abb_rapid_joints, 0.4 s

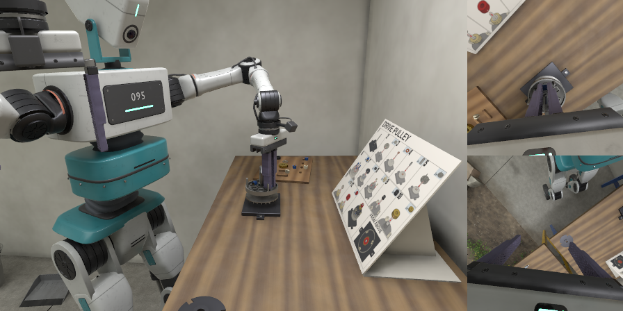R joints 143 70 -104 113 -58 115 -106, 320 -339 1160, 0 1 -100, 44 90 1, 128. L joints 108 49 -116 111 -84 74 47, 427 231 906, 0 0 -100, -20 -98 0, 12. Torso joints 363. Camera 765 -570 1273, -48 83 -30, 87 49 -5
T_ROB_R: MoveAbsJ [142.9,70.5,-104.5,112.9,-57.9,114.9,-106.3], vmax, fine, tool0;
T_ROB_R: g_MoveTo 128.0;
T_ROB_L: MoveAbsJ [107.8,49.5,-116.5,111.0,-83.6,74.2,46.6], vmax, fine, tool0;
T_ROB_L: g_MoveTo 11.8;
Set_torso [362.9];

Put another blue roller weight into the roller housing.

T_ROB_L: MoveAbsJ [107.7,49.5,-116.5,111.1,-83.8,74.1,46.5], vmax, fine, tool0;
T_ROB_L: g_MoveTo 26.8;
